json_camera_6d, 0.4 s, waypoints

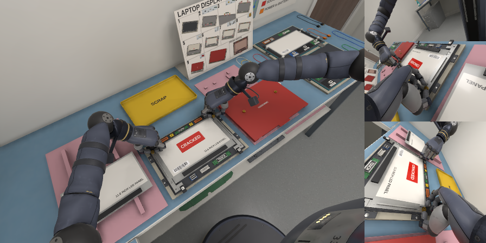R 125 -22 781, 0 58 81, -98 14 -10, 6, tips 17 32 107, 18 62 109, 6 43 72, -10 40 63, -22 40 57. L -106 111 702, 12 56 82, -99 16 3, 5, tips 17 -33 106, 18 -61 108, 7 -44 74, -10 -41 66, -22 -39 59. Base. Camera 634, -5 -58 -82
{"right": {"position": [0.125, -0.022, 0.781], "rotation": [0.175, 0.800, -0.573, -0.985, 0.141, -0.103], "gripper": 0.006, "thumb": [0.017, 0.032, 0.107], "index": [0.018, 0.062, 0.109], "middle": [0.006, 0.043, 0.072], "ring": [-0.010, 0.040, 0.063], "little": [-0.022, 0.040, 0.057]}, "left": {"position": [-0.106, 0.111, 0.702], "rotation": [0.112, 0.811, -0.574, -0.987, 0.160, 0.033], "gripper": 0.005, "thumb": [0.017, -0.033, 0.106], "index": [0.018, -0.061, 0.108], "middle": [0.007, -0.044, 0.074], "ring": [-0.010, -0.041, 0.066], "little": [-0.022, -0.039, 0.059]}, "base": [0.000, 0.000, 0.000]}

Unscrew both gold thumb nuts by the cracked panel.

{"right": {"position": [0.126, -0.019, 0.782], "rotation": [-0.335, 0.781, -0.527, -0.942, -0.278, 0.188], "gripper": 0.006, "thumb": [0.017, 0.032, 0.107], "index": [0.018, 0.062, 0.108], "middle": [0.006, 0.044, 0.074], "ring": [-0.010, 0.040, 0.065], "little": [-0.021, 0.040, 0.059]}, "left": {"position": [-0.105, 0.113, 0.703], "rotation": [-0.401, 0.759, -0.514, -0.910, -0.264, 0.319], "gripper": 0.005, "thumb": [0.017, -0.033, 0.106], "index": [0.018, -0.061, 0.108], "middle": [0.007, -0.044, 0.074], "ring": [-0.010, -0.041, 0.065], "little": [-0.021, -0.039, 0.060]}, "base": [0.000, 0.000, 0.000]}
